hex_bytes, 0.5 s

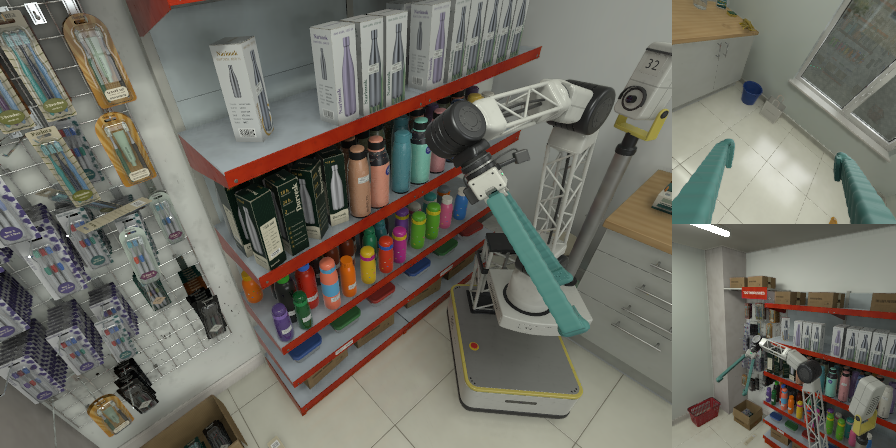R 413 598 457, 48 69 -54, -41 -37 -83, 190. Camera 1955, -5 62 78, 100 9 0

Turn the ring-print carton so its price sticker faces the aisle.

68093D5185726A7931470
